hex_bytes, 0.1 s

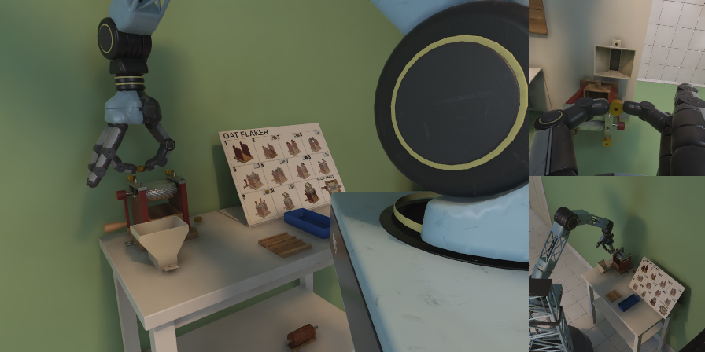R -286 145 759, 0 100 1, -79 1 -61, 19, tips 0 -24 157, 30 106 171, 0 19 160, -30 95 176. Base. Camera 1155, -1 22 98, 100 4 0

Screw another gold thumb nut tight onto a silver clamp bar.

76F7D680F7FB7F8672F91800800800800800800800800800800800800800800800
